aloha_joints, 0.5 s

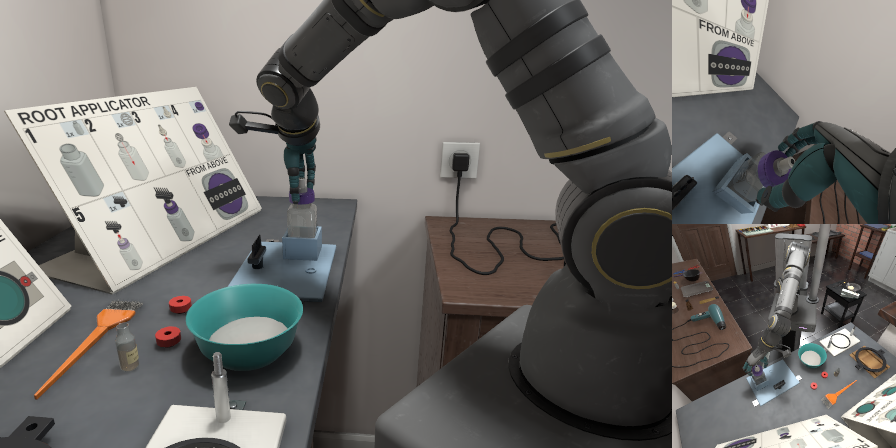R joints -26 27 -29 95 -26 42 73, 555 -56 123, -1 0 -100, 58 -81 -1, 52, tips 13 7 105, 20 71 105, 5 71 105. Torso joints 530. Base. Camera -40 439 357, 67 -65 -36, -70 -72 0
[-0.461, 0.472, -0.512, 1.664, -0.449, 0.741, 1.274, 0.64, 0.013, 0.007, 0.105, 0.020, 0.071, 0.105, 0.005, 0.071, 0.105, 0.530, 0.000, 0.000, 0.000]

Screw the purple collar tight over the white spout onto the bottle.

[0.397, 0.336, 0.242, 1.806, 0.167, 0.389, -0.361, 0.64, 0.013, 0.008, 0.105, 0.020, 0.071, 0.105, 0.005, 0.071, 0.105, 0.530, 0.000, 0.000, 0.000]
